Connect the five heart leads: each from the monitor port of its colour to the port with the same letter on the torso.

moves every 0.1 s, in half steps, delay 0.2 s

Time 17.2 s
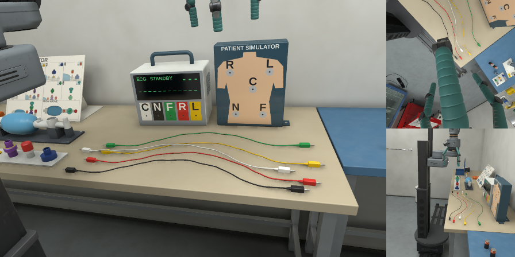C524 R514507392505600504518496598128e453436403

hold
B500500497
B500499489
B500498477
B500497465
B500497455
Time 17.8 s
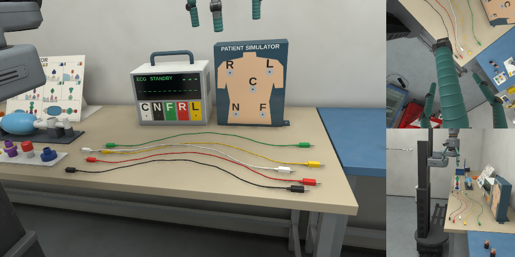C524 R515507390505600503520496598128e454436402

B500496445
B501495437
B501495431
B501495426
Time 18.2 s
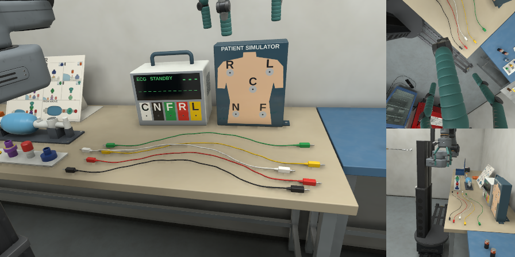C524 R519507371505600503534496594128e460436393

B501494423
B502494422
B503495422
B502495424
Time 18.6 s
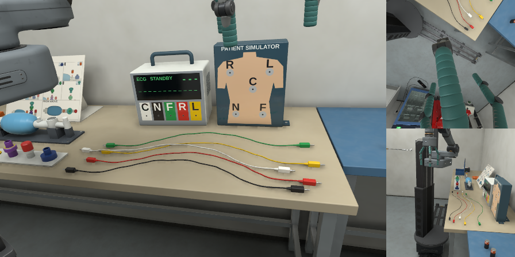C524 R520507338506600502557495582128e469436372

B502495428
B503495433
B503496441
B502497449
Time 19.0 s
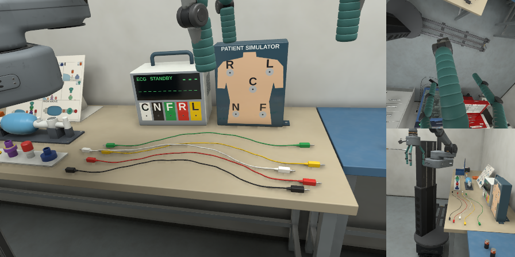C524 R515507314506600500572495570128e471436359

B501498459
B501499470
B501499481
hold
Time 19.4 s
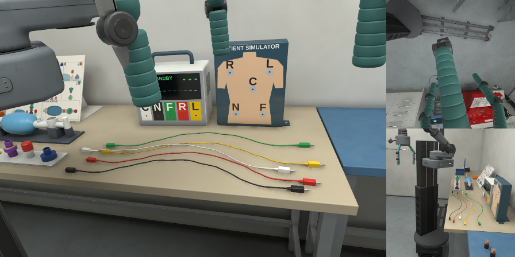C524 R508507296506600500581495558128e472436346

hold
hold
hold
hold
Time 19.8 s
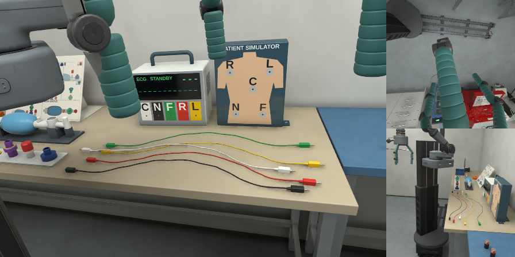C524 R508507295506600499582495557128e472436345

hold
hold
hold
R500502502500496500500
R502502502500490502500
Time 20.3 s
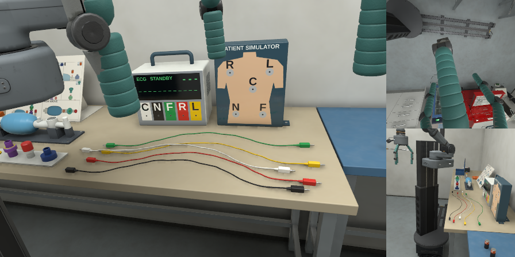C524 R508507295506600499582496557128e472436345

R503504505497486504500
R503506505497482504500
R503508507497478504500
R505508507497474506500
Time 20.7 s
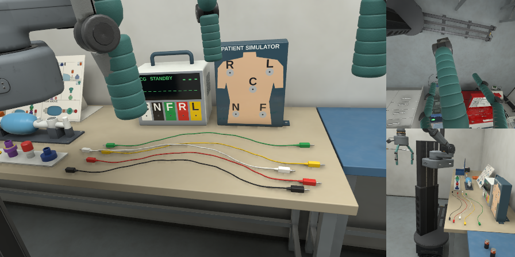C524 R508508295505600499578497563128e472436345

R507510509497468506500e509490509
R508510511497464506500
R508510511495460507500
R508512513495456509500
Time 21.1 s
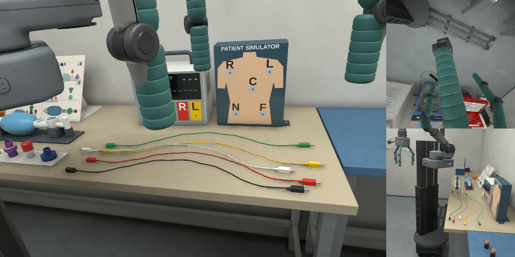C524 R509510297501600497562501578128e474435347

R507514517496450510500
R510514516496444510500e512490516
R511516518496442512500
R511516520496438514500
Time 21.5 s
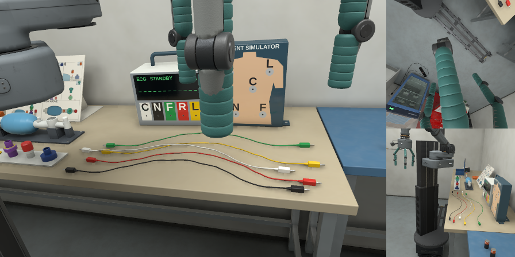C524 R511512300496600494530507595128e476435350

R511516522498432514500
R513514522498428514500e511486520
R515516523498424516500e515480521
R514518525499420518500
